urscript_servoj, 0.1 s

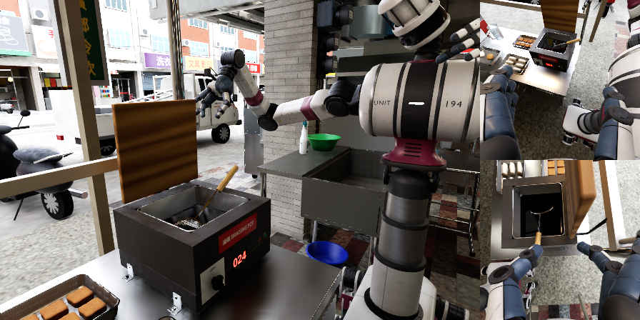R joints 143 113 85 111 87 103 -93, 333 -611 455, 57 0 -82, 1 -100 1, 51, tips 0 -35 145, 23 102 130, 0 33 147, -23 101 131. L joints 142 65 93 137 134 51 -84, 282 67 611, 26 -78 -56, -96 -27 -8, 126, tips 0 76 145, 23 -74 147, 0 -74 147, -23 -74 147. Torso joints 335. Camera 1078 83 542, -77 -59 -25, -60 80 -2
servoj([2.4899, 1.9726, 1.4832, 1.9367, 1.5253, 1.8003, -1.6165]) # right
rq_move(152) # right
set_thumb([0.000, -0.035, 0.145]) # right
set_index([0.023, 0.102, 0.130]) # right
set_middle([0.000, 0.033, 0.147]) # right
set_ring([-0.023, 0.101, 0.131]) # right
servoj([2.4824, 1.1418, 1.6253, 2.3973, 2.3350, 0.8834, -1.4663]) # left
rq_move(0) # left
set_thumb([0.000, 0.076, 0.145]) # left
set_index([0.023, -0.074, 0.147]) # left
set_middle([0.000, -0.074, 0.147]) # left
set_ring([-0.023, -0.074, 0.147]) # left
set_torso([0.335])

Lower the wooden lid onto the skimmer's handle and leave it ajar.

servoj([2.4865, 1.8659, 1.4518, 1.7775, 1.5161, 1.7562, -1.6603]) # right
rq_move(150) # right
set_thumb([0.000, -0.036, 0.145]) # right
set_index([0.023, 0.101, 0.130]) # right
set_middle([0.000, 0.034, 0.147]) # right
set_ring([-0.023, 0.103, 0.128]) # right
servoj([2.4813, 1.1427, 1.6248, 2.3965, 2.3356, 0.8847, -1.4686]) # left
